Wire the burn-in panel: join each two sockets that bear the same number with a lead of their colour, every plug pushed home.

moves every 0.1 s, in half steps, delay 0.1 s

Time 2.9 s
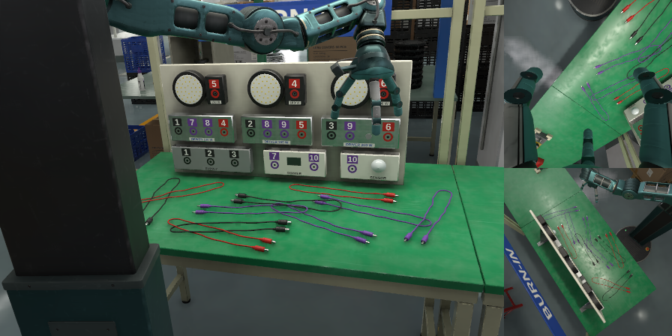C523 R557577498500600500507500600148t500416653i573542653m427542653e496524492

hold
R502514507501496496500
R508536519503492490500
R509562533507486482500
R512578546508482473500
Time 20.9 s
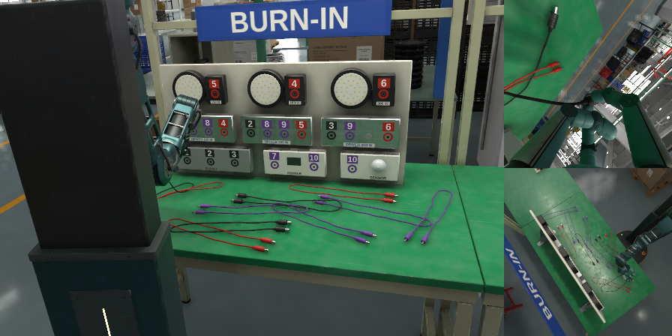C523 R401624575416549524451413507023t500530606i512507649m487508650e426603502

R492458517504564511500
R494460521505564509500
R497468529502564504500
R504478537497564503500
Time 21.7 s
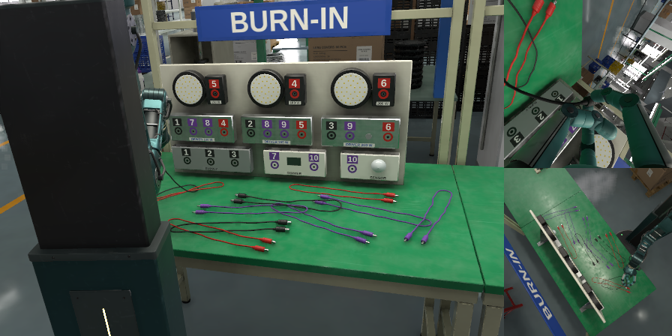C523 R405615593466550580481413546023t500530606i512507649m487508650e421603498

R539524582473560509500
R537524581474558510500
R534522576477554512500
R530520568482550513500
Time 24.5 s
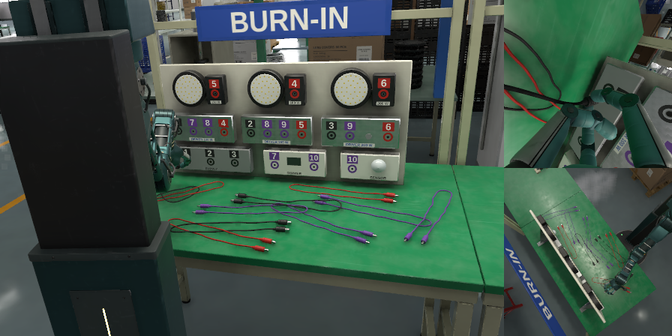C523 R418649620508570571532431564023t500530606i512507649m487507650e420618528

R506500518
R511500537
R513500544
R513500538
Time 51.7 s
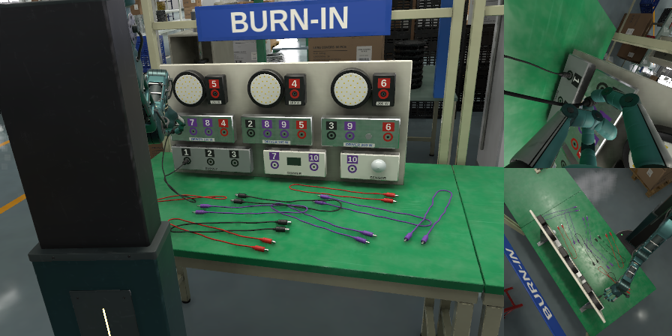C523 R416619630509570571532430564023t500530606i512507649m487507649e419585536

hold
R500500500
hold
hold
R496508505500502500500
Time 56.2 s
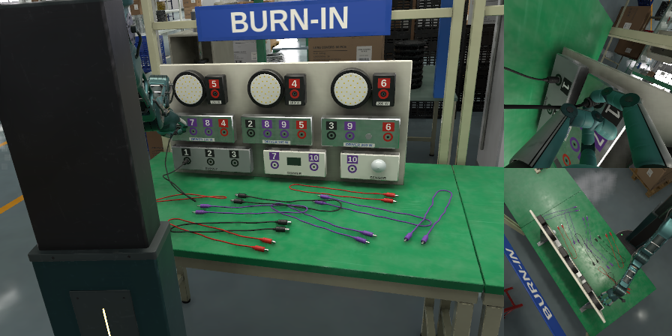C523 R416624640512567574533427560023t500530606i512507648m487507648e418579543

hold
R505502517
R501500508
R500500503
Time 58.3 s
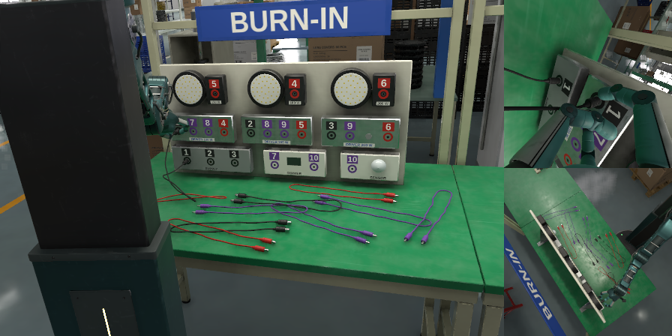C523 R416624639512566574533427560043t500530606i525514647m474515647e418581541

Ri497498504m504498504
hold
hold
hold
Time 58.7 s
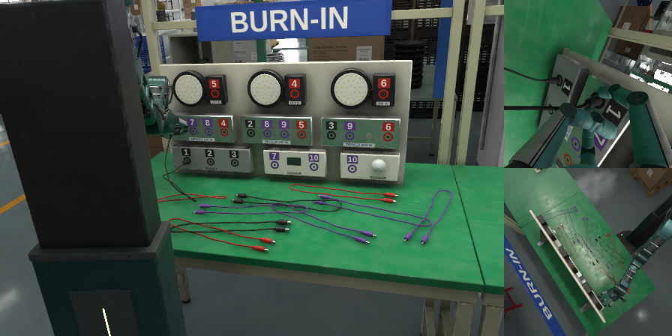C523 R416624639512566574533427560039t500530607i523513652m477513652e418581541

hold
hold
hold
R503498500
hold
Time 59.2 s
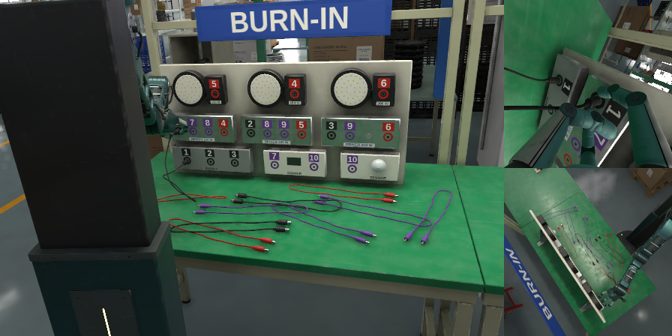C523 R416624639512566574533427560038t500530607i522513652m477513652e418581541

hold
hold
R498482483
R494464462
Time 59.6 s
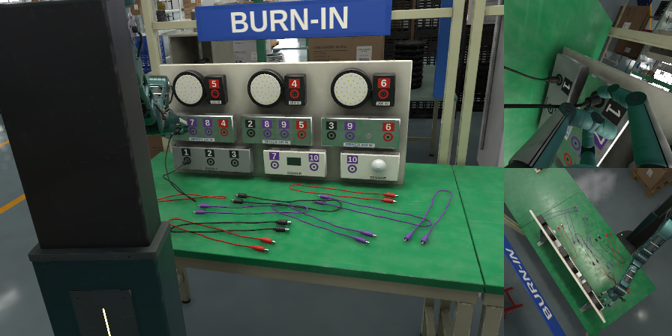C523 R416624639512566574533427560038t500530607i522513652m477513652e418581541

R487458433
R486464412501496498500
R500484400503484493500
R520506401506470487500
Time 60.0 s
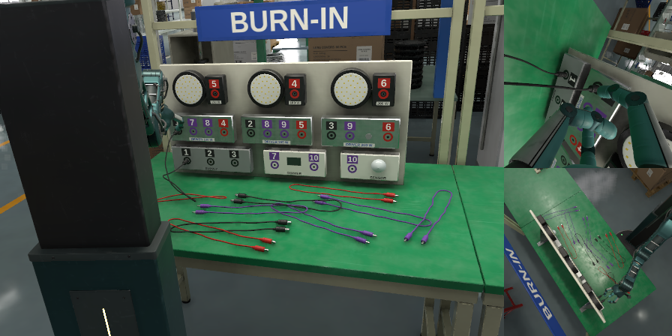C523 R414616624511565575530426560038t500530607i522513652m478513652e418591527

R539522406509458482500
R554528413512450479500
R570528423511446480500
R578526432508444483500
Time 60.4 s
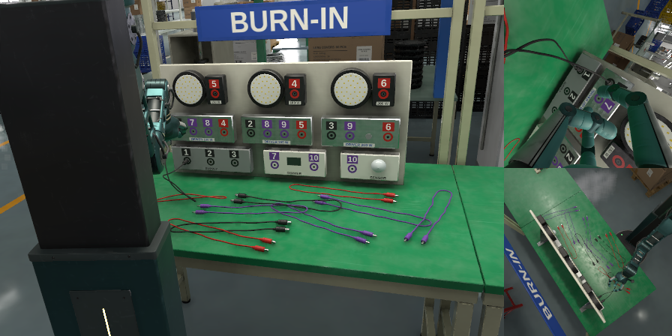C523 R421619606497560580505420560038t500530607i522513652m478513652e422599511

R590518449504442488500
R597510465499442492500
R606504483494444495500
R607500494489446494500
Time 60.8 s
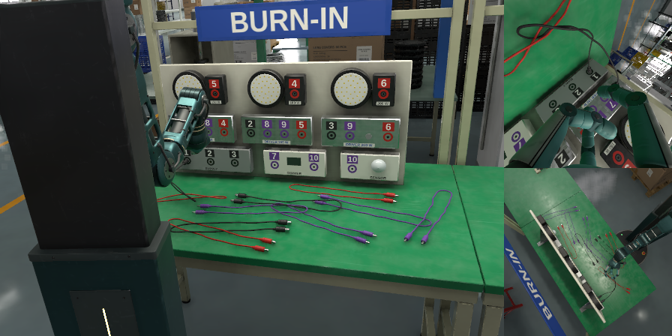C523 R441623594466559573471419552038t500530607i522513652m478513652e433600507

R609494498488446493500
R607494498488448493500
R598494499489452491500
R590494500491456492500
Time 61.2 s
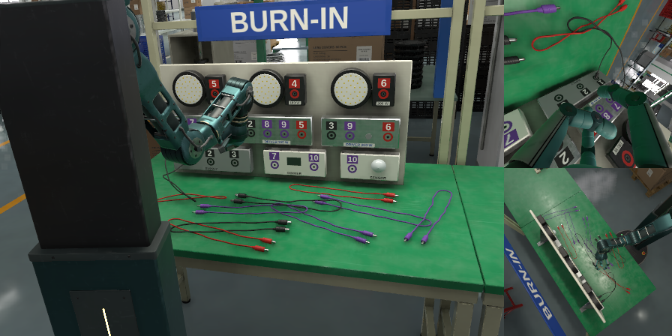C523 R464622593444566550450424542038t500530607i522513652m478513652e451588522

R574496500493464492500
R555498498493472492500
R530498498497484495500
hold
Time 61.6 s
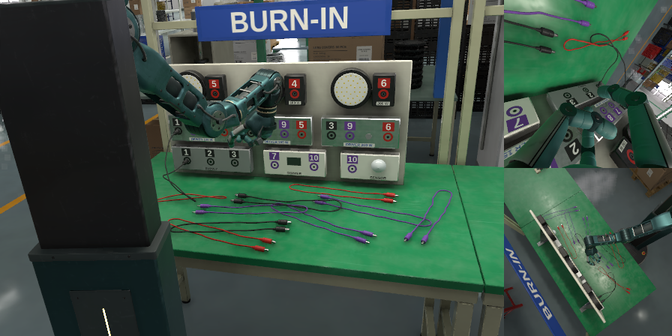C523 R478622592437570532437429532038t500530607i522513652m478513652e461577530

hold
hold
hold
hold
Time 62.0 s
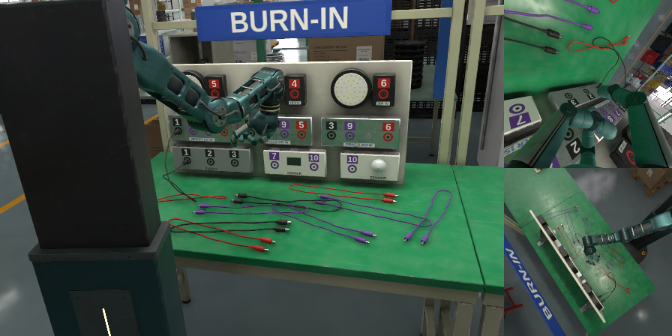C523 R478622592437571532437429531038t500530607i522513652m478513652e461578530

R500504500
R500516500e502514501
R500530500e502530501
R500544500e500542500
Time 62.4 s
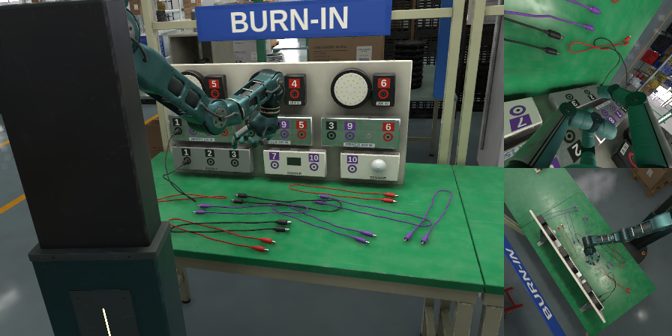C523 R478625592437571532437429531038t500530607i522513652m478513652e461581530

R500554500e500542500
R500548500e500540500
R500538500e500538503
R500534500e500538503
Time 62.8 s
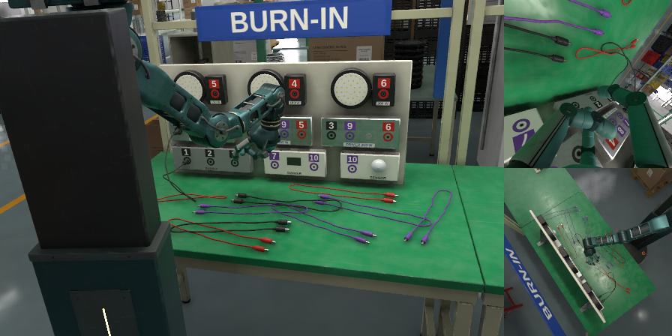C523 R478634592437571532437429531038t500530607i522513652m478513652e461587529

R500538500e499538502
R500538500e500538500
R500538500e499538502
R500536500e499538502
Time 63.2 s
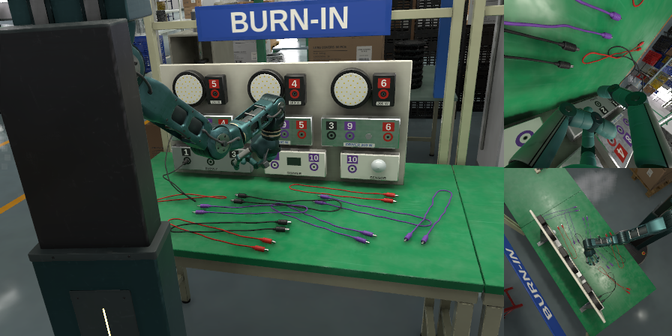C523 R478643592437571532437429531038t500530607i522513652m478513652e461597529

R500532500e500538503
R500520500e500534503
hold
hold
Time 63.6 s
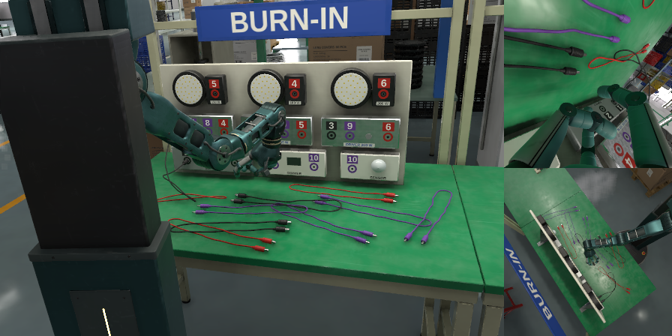C523 R478648592437571532437429531038t500530607i522513652m478513652e461604530

hold
R498502499
hold
R500510500
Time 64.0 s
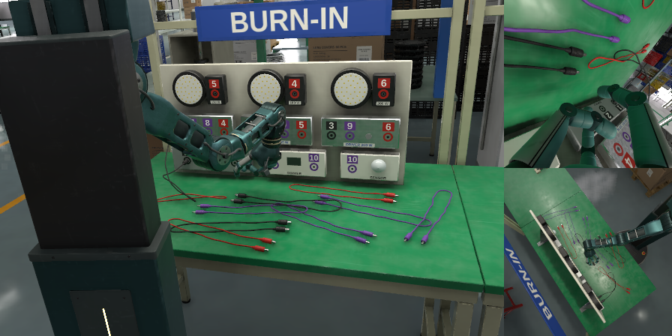C523 R478648592437571532437429531038t500530607i522513652m478513652e461604530

R500524500
R500534500
R500536500
R500530500
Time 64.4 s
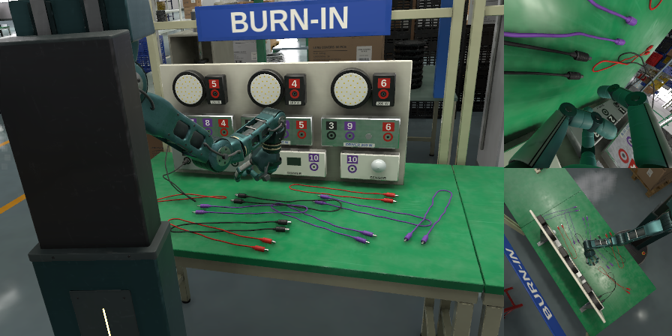C523 R478654592437571532437429531038t500530607i522513652m478513652e461604529

R500520500
R500510500
hold
hold
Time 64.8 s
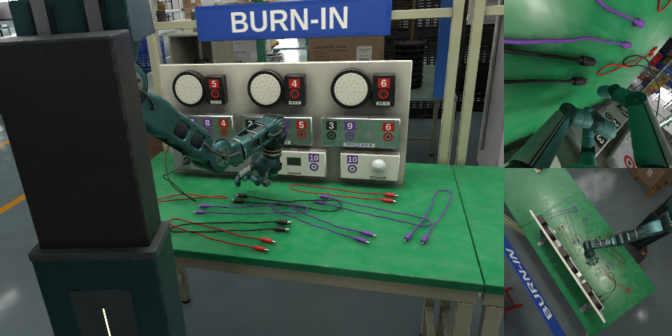C523 R478657592437571532437429531038t500530607i522513652m478513652e461604529

hold
hold
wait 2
R500514497500496500500
R498526496500494500500
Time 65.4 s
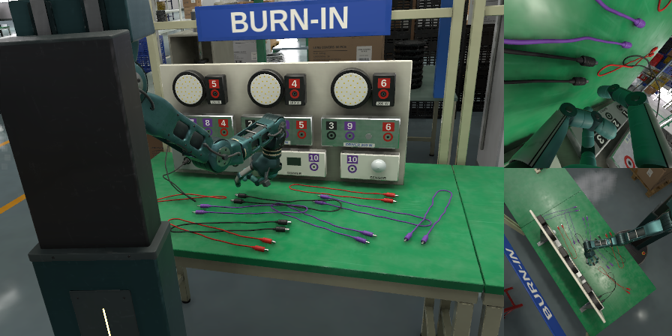C523 R478657592437571532437429531038t500530607i522513652m478513652e461604529

R501536496500492500500
R501538496500494500500
R500534497500496500500
R500528497
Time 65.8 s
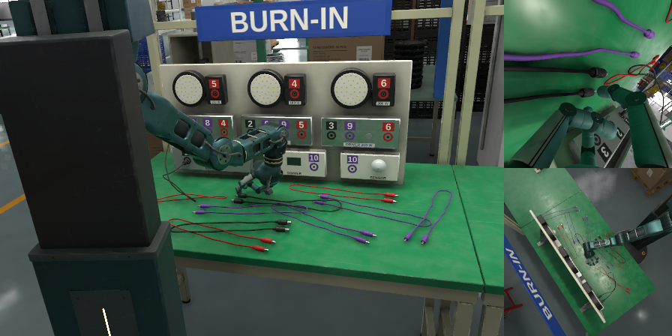C523 R478665591435570528435429528038t500530607i522513652m478513652e462603530

R500518500
R500512500
hold
hold
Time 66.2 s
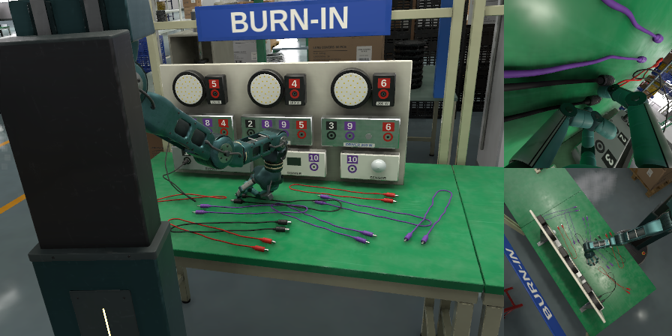C523 R478668591435570528435429528038t500530607i522513652m478513652e462602530

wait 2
Ri487493500m512493500
Ri478487488m522487488
Ri478487487m522487487
Ri478488486m521488485
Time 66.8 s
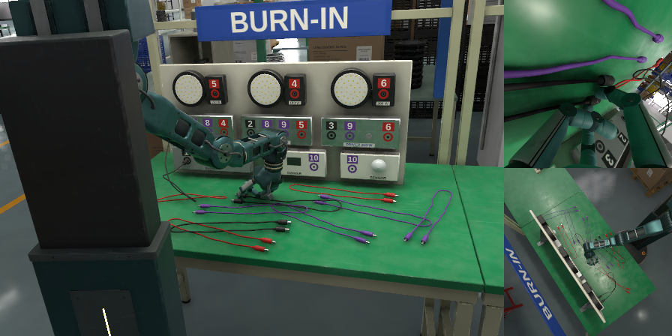C523 R478668591435571528435429528023t500530607i514508651m488507649e462603530

Ri479488485m521488485
Rm521488485
hold
hold
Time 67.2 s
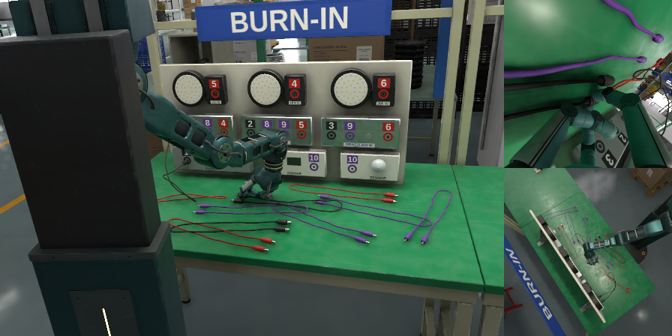C523 R478668591435571528435429528023t500530607i513508650m488507649e462603530

Rt500500499
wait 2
R500488500
R500472500
R500450500
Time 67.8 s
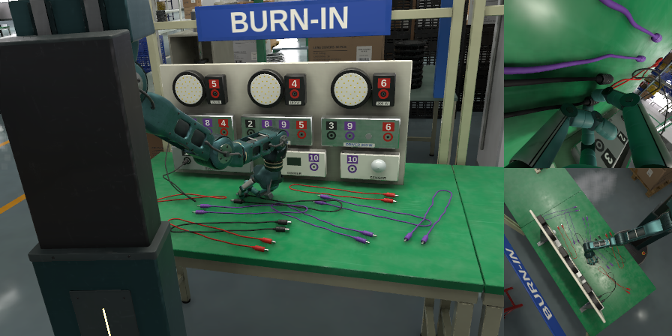C523 R478666591435571528435429528023t500530606i513508650m488507649e462603530

R500440500
R500456500
hold
hold
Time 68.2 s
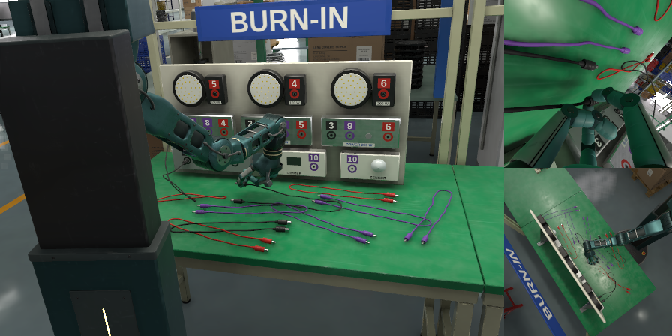C523 R478657591435571528435429528023t500530606i513508650m488507649e461604529

hold
R484496497501512506500
R464490494504526511500
R445486489507540516500
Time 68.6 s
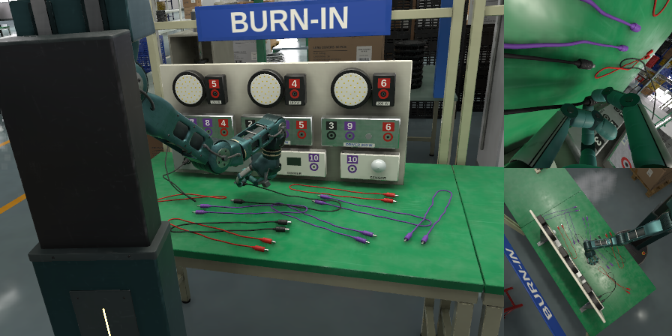C523 R475656591435568535440427533023t500530606i513508650m488507649e459608526

R436482487511548519500
R430482488512550520500
R428482491514552521500
R432482499512554517500
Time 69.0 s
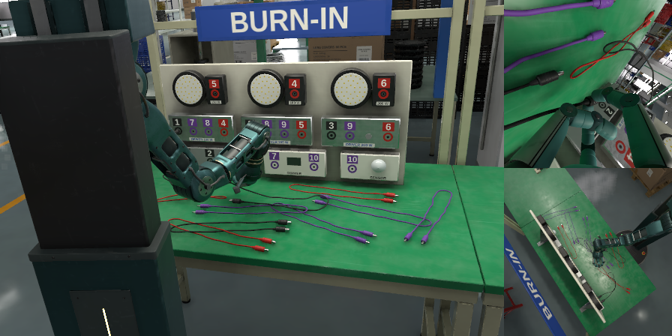C523 R463652589443558559461418543023t500530606i513508650m488507649e449618516

R435484507506554515500
R443486521499554514500
R448490533493554515500
R458494546487552516500
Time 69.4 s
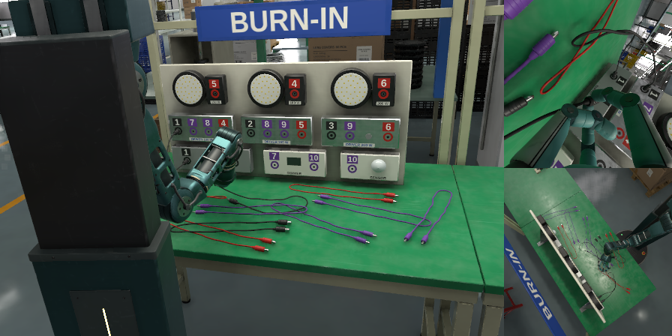C523 R450649592466551579489415551023t500530606i513508650m488507649e436626504

R469498555481550518500
R477500564475548521500
R482500570477546522500
R490500574480542522500
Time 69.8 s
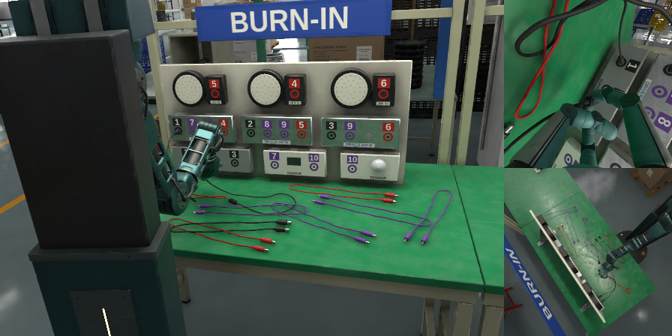C523 R444649606490561578525425562023t500530606i513508650m488507649e433624514

R495502573484534520500
R503500564492522514500
R508498550498510506500
R511498532499504502500
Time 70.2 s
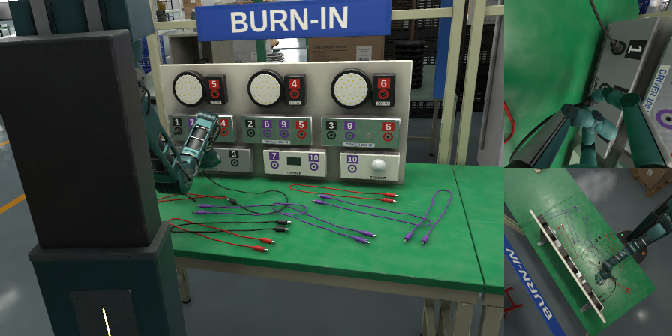C523 R444649620497566575543433561023t500530606i513508650m488507649e435617527

R506500518
R504500508
R500500503
hold
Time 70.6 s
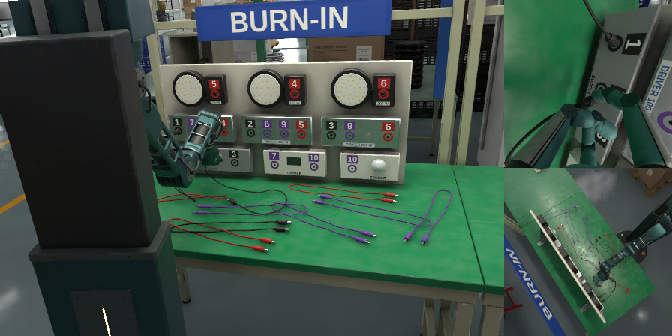C523 R445649622497567574543434561023t500530606i513508650m488507649e435615529

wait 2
R496506505501502498500
R491512511503504500500
R487514513
R488514511501502498500
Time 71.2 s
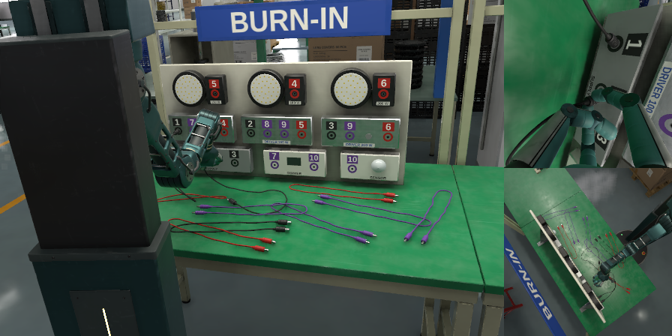C523 R444651624498566575544433560023t500530606i513508650m488507649e434615529

R492510509501502498500
R495506506500502500500
R498502506
R501500506
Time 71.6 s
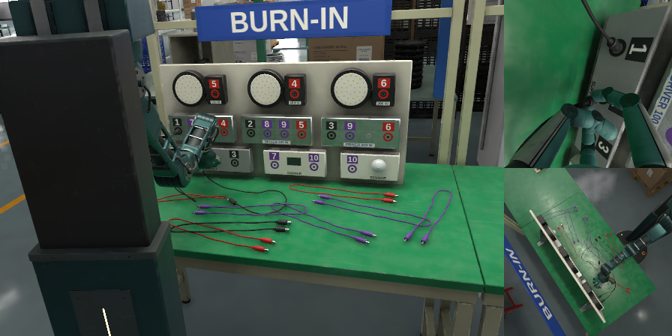C523 R442653626500566575544432559023t500530606i513508650m488507649e434615530

R502500504
R502498507
R502498507
R502500510
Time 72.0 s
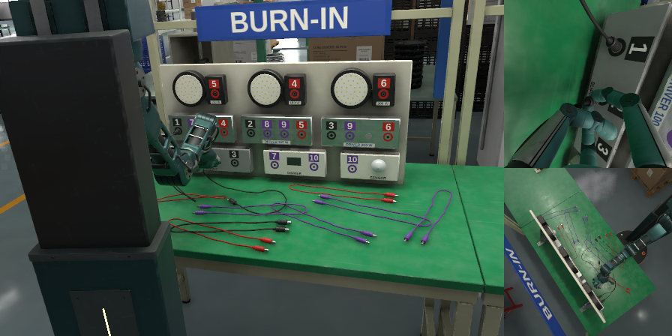C523 R443653627500566575545433559023t500530606i513508650m488507649e434614531

R504502508
R502500507
R501498506
R501498506
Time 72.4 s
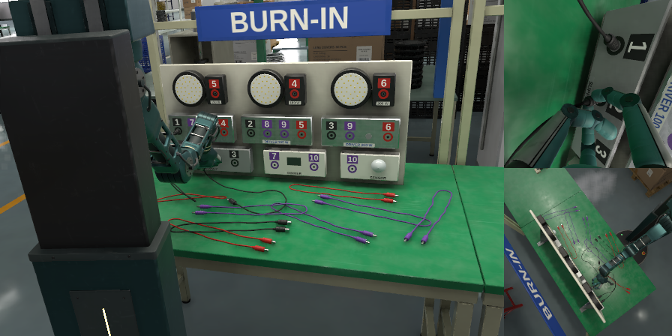C523 R443653628500566575545433559023t500530606i513508649m488507648e434613532

hold
hold
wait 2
R500500503
hold
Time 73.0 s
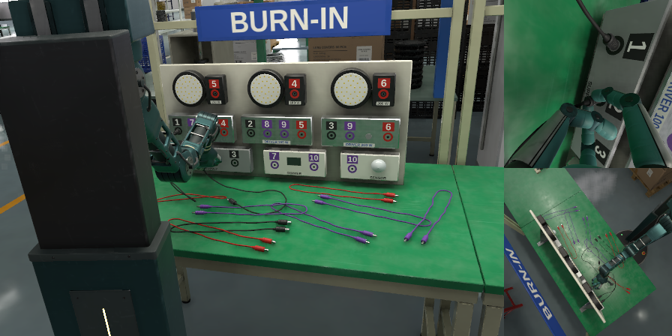C523 R443653629500566575545433559023t500530606i513508649m488507648e434613533

hold
hold
R501500506503500500500
R504502508506500499500
R504502514
